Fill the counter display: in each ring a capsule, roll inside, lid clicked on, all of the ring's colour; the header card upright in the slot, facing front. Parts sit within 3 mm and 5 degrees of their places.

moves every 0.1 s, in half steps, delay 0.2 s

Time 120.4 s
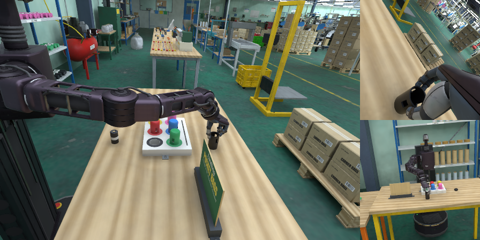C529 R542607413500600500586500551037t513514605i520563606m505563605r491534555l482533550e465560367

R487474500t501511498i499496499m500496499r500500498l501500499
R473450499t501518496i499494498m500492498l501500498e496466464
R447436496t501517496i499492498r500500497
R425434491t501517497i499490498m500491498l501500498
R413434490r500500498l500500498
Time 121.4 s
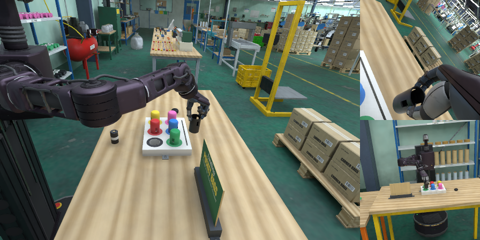C529 R516584411501600500586499551034t512515605i520561605m506562605r491534551l482533546e457546342

R393500489e468492451
R396514490r500501498l500501499
R417544493
R438572496
R464568499
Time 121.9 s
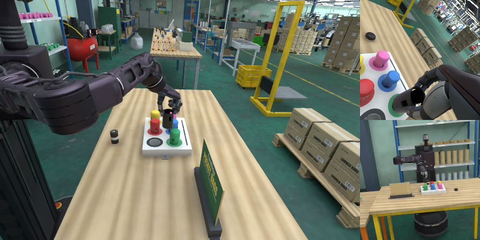C529 R490584408501600500586499551034t512515605i520561605m506562605r491534549l482535544e449545330

R480544500
R489520501
hold
R498500501
hold
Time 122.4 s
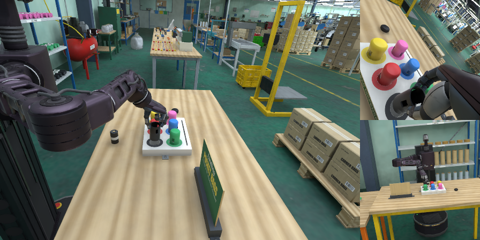C529 R483596407500600500586500551034t512515605i520561605m506562605r491535548l482535543e448550328

hold
hold
R499506503494500496500
R498512501490500494500
R496514502
R498514501t502518496r500501499
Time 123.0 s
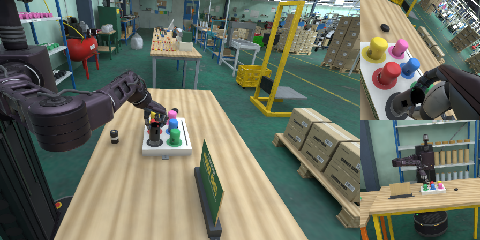C529 R483597407502600498586500551034t512515605i520561605m506562605r491535548l482535543e449551329

R498516501
R498520501
R499528503
R499532503
R498522501
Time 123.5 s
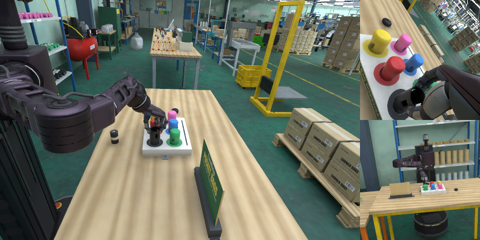C529 R483602407503600496586500551034t513515605i520561605m506562605r492536547l482535543e450553330

hold
hold
R499502503t501513497i499494499m499494498
Rt500505500i500498500m500498500
Rt500499500i500501500m500501500
R498496501t500497500i500503500m501504500
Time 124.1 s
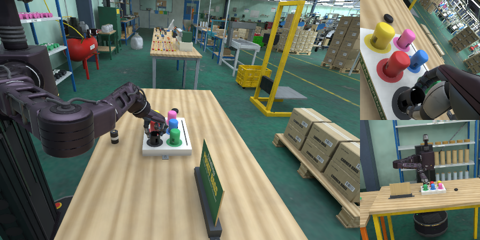C529 R483606407503600496586500551034t513515604i520561605m505562605r492536547l482535543e450555330

R494472501504496503500t500496500i500505500m500505500
R486448502507488506500t500494500i500507500m500507500r500500503l500500501e485472483
R463458506506470504500t500497500i500505500m500504500r500499503l501498503
R443482511504450503500m500502500r500498506l501498505
R434498514501440502500l500499502
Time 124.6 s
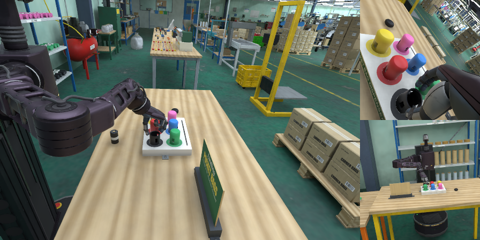C529 R481599407501600499583500556046t513509605i520568605m506568605r492536548l481535544e447551327

R432502515500438500500r500500503l500500501
R432504515500440500500r500500502l500500501
R434504514500440500500r500500502l501500503
R433504512498440501500l501499502
R433504512498438501500l500500501
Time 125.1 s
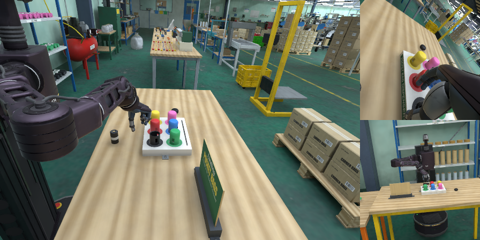C529 R464599410501600500543500590048t513509605i520569605m506569605r492534554l482533548e444552323

R434504514501438502500l500500501e505496506
R434506514501440502500
R440510513500446500500
R450514511500454500500
R472510507500474500500
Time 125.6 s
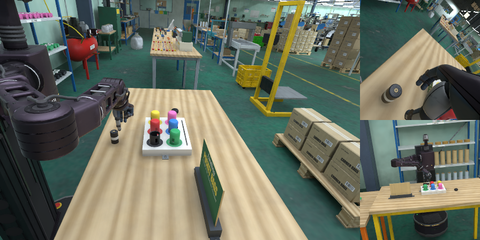C529 R447600413500600500489500599048t513509605i520569605m506569605r492534555l482533550e446552325

hold
hold
R498500501498500501500
hold
R499500503500500500500
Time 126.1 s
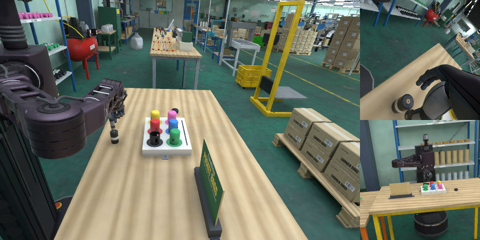C529 R442602414500600500473500596048t513509605i520569605m506569605r492534555l482533550e447553327

R499502503t500505500i499495500m500495500
R498518501
R498534501t500505500i500495500m500495500
R500536500t500504500i500495500m500495500
R498528501t500504500i500495500m500495500
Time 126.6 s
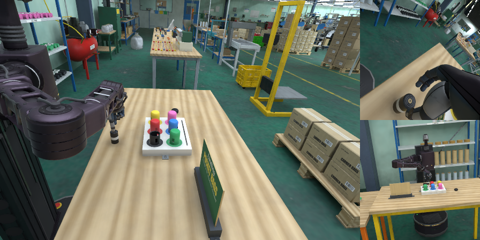C529 R442606414500600500473500596039t513513605i520565605m506565605r492534555l482533550e447555327

R498516501t500504500i500494500m500495500
Rt500504500i500494500m500495500
Rt500505500i500494500m500495500
Rt500505500i500494500m500495500
Rt500500499i500499500
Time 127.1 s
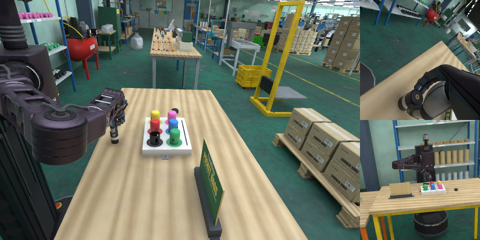C529 R442610414500600500473500596027t513518605i520557606m506557606r492534555l482533550e447557327

R501496502t500507499i499497499m500497499
R511474499500502500500t501513497i499494498m499496498r500500498l500500498
R528452498500506500500t501518496i499492498m499494497l501500498
R554444492500510500500r500500497
R579446489500514500500i499491498m500492497l501500498e494472496
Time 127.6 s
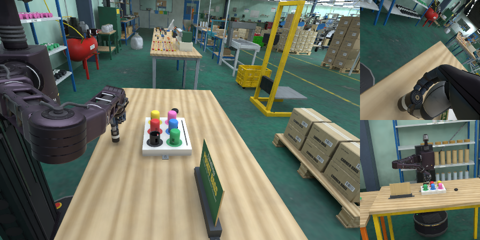C529 R445605413500600500475500597024t513519605i520555606m505556605r492534554l482533549e447555326

R589450487500516500500t502516496i499491497r500500498
R592450488500518500500r500500498l500500498
R591452486499518498500
R589458487499516498500r500500498l500500498
R587478487499516498500
